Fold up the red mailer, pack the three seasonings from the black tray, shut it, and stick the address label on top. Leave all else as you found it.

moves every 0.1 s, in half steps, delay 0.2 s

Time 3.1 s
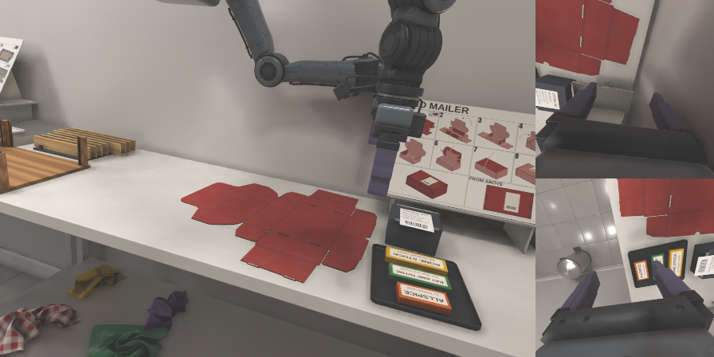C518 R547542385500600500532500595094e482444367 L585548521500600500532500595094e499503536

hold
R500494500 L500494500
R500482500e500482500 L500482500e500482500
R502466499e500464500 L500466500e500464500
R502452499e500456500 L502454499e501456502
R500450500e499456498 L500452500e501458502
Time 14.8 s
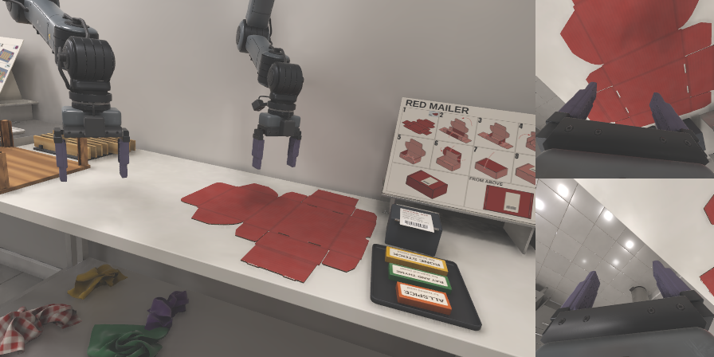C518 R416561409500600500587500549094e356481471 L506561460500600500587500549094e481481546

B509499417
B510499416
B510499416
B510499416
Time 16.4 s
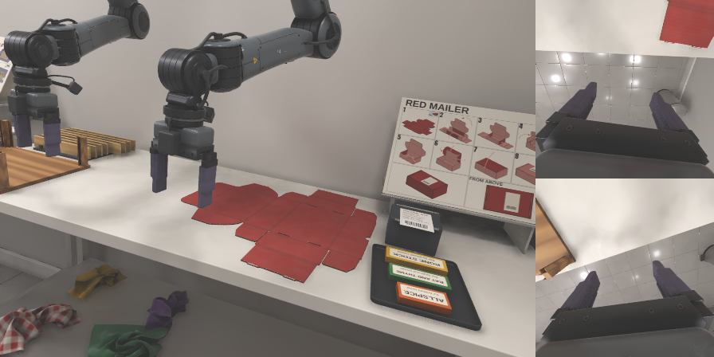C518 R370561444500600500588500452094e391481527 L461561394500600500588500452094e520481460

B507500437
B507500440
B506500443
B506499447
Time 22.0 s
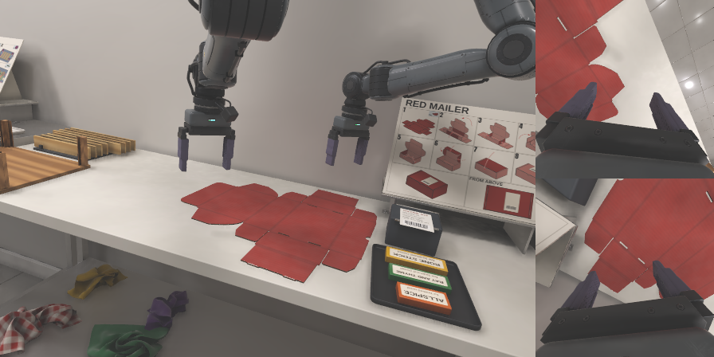C518 R558561490500600500411500454094e615481425 L466561442500600500411500454094e486481358

hold
hold
hold
R490508513500492500460 L510510494500492500460
R479520531500482500460 L524522488500482500460
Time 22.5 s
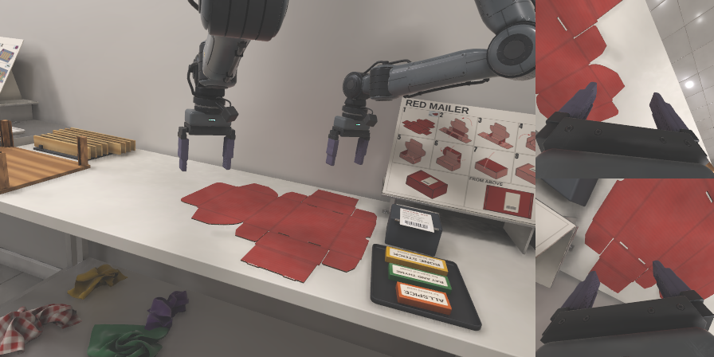C518 R558561490500600500411500454094e615481425 L466561442500600500411500454094e486481358

R463534553500472500460 L541536480500470500460
R451546569500462500500 L556548473500460500500
R446550578500456500460 L561554469500454500460
R446552578500454500460 L562554468500454500460
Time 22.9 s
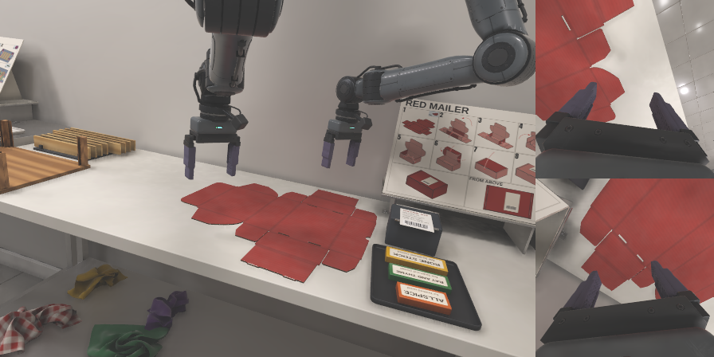C518 R553566497500600500418500443081e610485431 L471566440500600500418500442092e485480356

R447552580500456500460 L563558469500456500460
R449556576500458500462 L557562472500458500460
R459570559500466500500 L543572479500468500460
R471580540501478502500 L527578485500480500460
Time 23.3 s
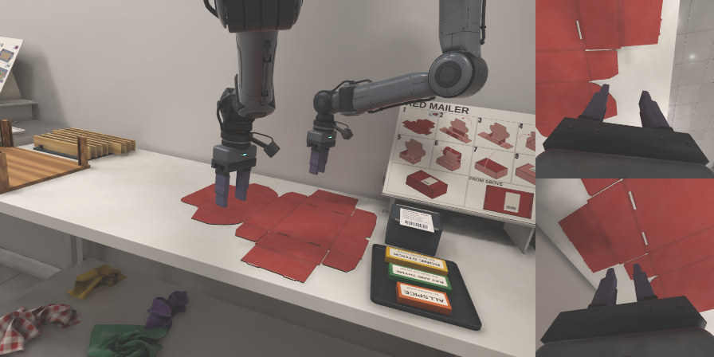C518 R541578514500600500442500419024e598494450 L485578433500600500443500418054e492478356

R487570519501488502500 L513564494500492500467
R498550504 L503542497500498500500
R502530499 L499524498
R500514500 L499514498
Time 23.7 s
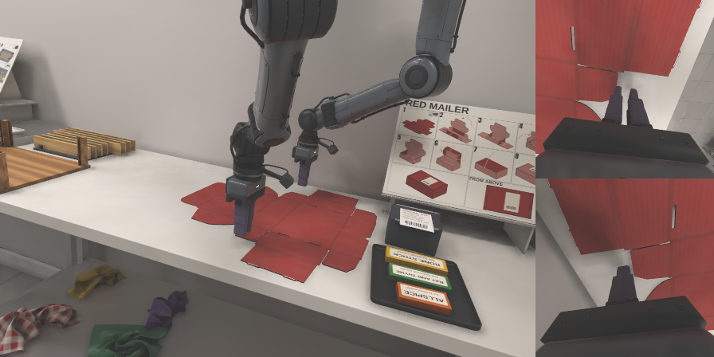C518 R535593524500600500458500409000e590496466 L491594430500600500458500409014e500480363

R500508500 L500508503
R500508500 L500508500
R499508498 L500506500
R499506498 L500504500
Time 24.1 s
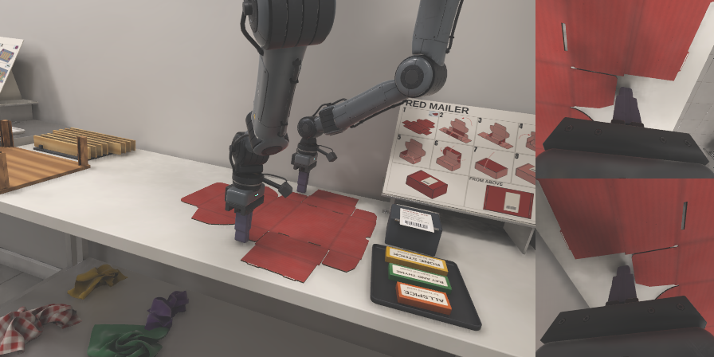C518 R535598524500600500459500409000e588496468 L491598430500600500458500409000e500481365

hold
L500502500
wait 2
R498500501 L498500501
L498498504
R493498495500502500500 L499498511
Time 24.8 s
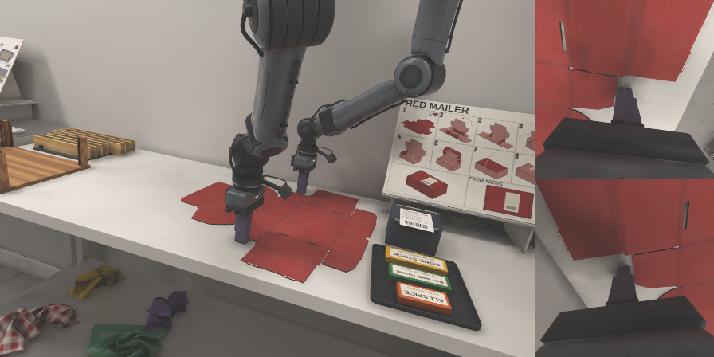C518 R535599524500600500458500409000e588496469 L491599429500600500458500409000e500482366

R490498488 L505498515
R495494488 L505494512
R500486494 L504486505
R499476493 L504474507
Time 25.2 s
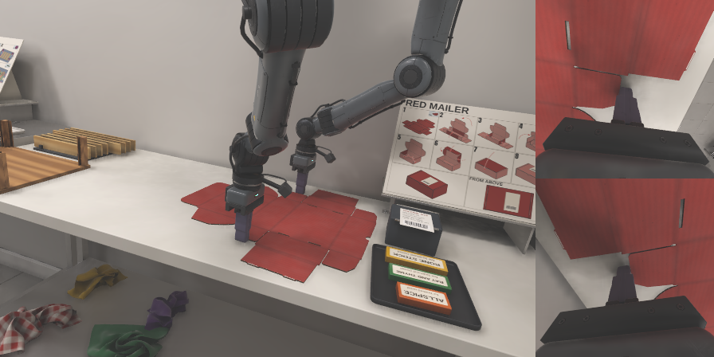C518 R533599523500600500458500409000e588496468 L491598431500600500458500409000e500482367

R495466488 L505464512
R493462482 L507460518
R493468482 L508466519
R504504505 L496500495
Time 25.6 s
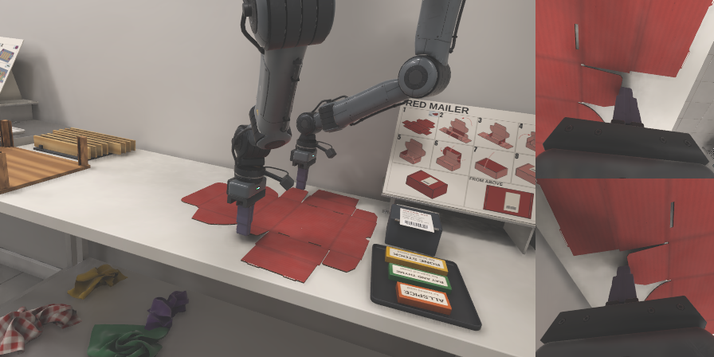C518 R533593522500600501458501409000e590496466 L492593432500600499458499409000e500481365

R513538528 L487536472
R508544519 L492546481
R498532494 L502534506
R495508485 L505508515
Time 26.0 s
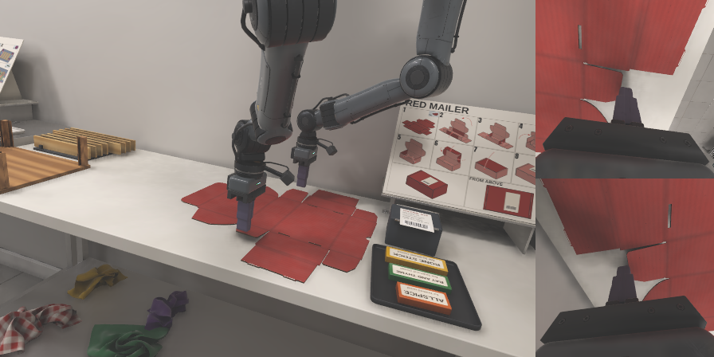C518 R534594523500600500458500409000e590496466 L491593431500600499458499409000e500480364

R495482488 L506482510
R494468487 L506466513
R492464481 L510460521
R488462471 L515460529
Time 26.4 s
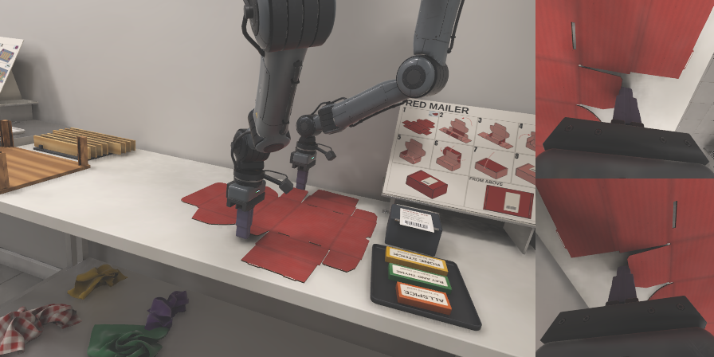C518 R533595522500600500458500409000e589496466 L492596432500600499458499409000e501482366

R483464462 L518462537
R478474450 L523472549
R475486443 L527484556
R475496443 L526496554e493522541
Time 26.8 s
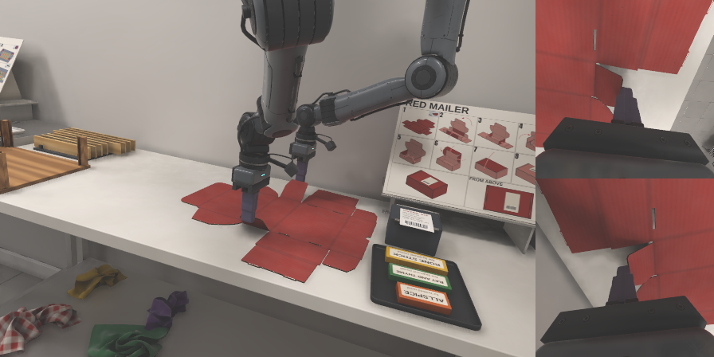C518 R531587517500600501458501409000e592496461 L494587437500600499458499409000e500482365

R477504449 L523502551e495520541
R481514456 L519514544e504516541
R484524463 L518524537
R487530469 L515528529
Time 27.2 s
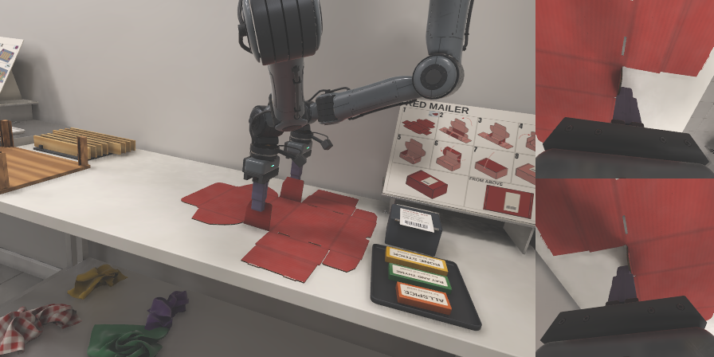C518 R526585505500600500458500409000e594495458 L499585449500600500458500409000e499486374

R489532475 L511530522
R491532484 L507532515
R494530490 L503532510
R499526496 L501528504
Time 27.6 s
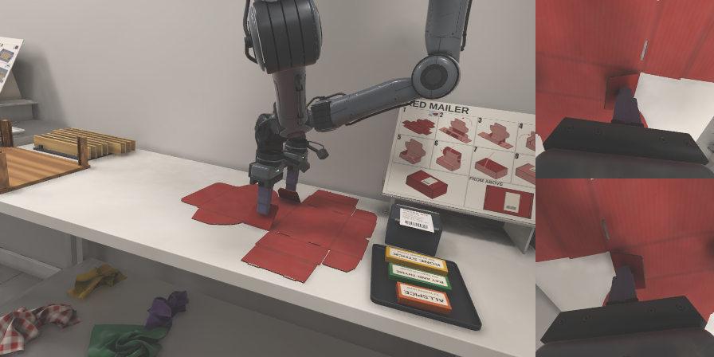C518 R523591498500600500458500409000e593495458 L503591456500600499458499409000e501489382

R500522497 L501520502
L500510500
R500504500 L500504500
R501486502 L500486497
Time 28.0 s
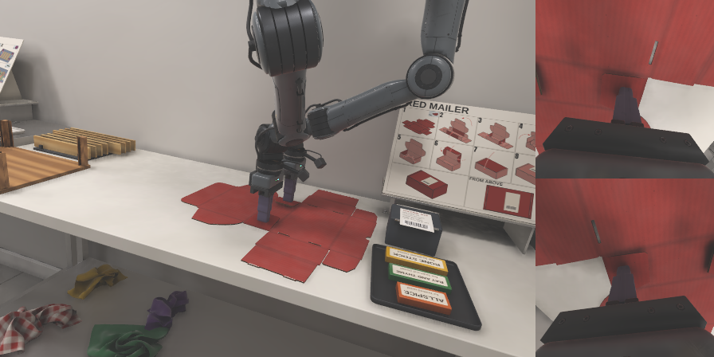C518 R522597497500600500458500409000e590496459 L503597457500600500458500409000e502489386

R502468506 L498468494
R507456515 L494456484
R511454525 L488454474
R516454537 L483454465
